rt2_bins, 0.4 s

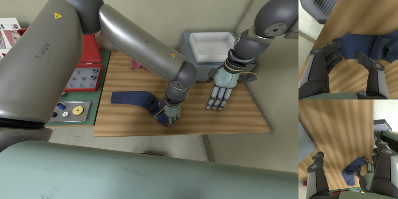R 448 -233 164, 1 1 -100, -100 3 -1, 126, tips 0 -76 145, 23 74 147, 0 73 147, -23 74 147. L 377 -51 36, 4 4 -100, 73 68 6, 32, tips 0 25 145, 23 -24 146, 0 -24 146, -23 -24 147. Base. Camera 123 5 585, 52 6 -85, 11 -99 0

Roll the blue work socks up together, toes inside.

0 128 128 128 128 128 128 0 128 128 128 128 128 128 128 128 128 128 128 128 127 128 116 128 128 128 192 128 128 128 128 128 128 128 128 128 128 128 128 128 128 128
